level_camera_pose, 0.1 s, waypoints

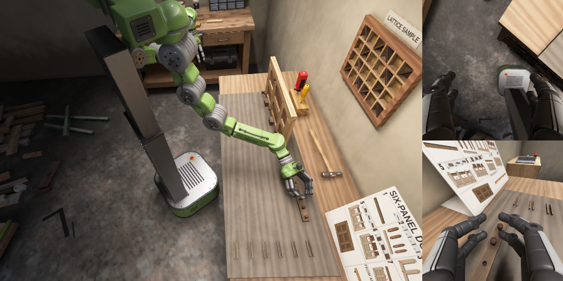R 342 900 388, 40 43 -81, -90 0 -44, 20, tips 18 -18 146, 18 18 147, -18 18 146, -18 -18 146. L -165 758 1340, 0 100 0, 58 0 -81, 126, tips 18 74 147, 18 -74 147, -18 -74 147, -18 74 147. Base. Camera 989, -6 78 62, 100 8 0
R586725347540543419410500456020t500500500i500500500m500500500r500500500 L459690585500600500558500419126t500500500i500500500m500500500r500500500 B500500500

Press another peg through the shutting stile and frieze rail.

R586731347t500501501i500499500m500501500 B500501500
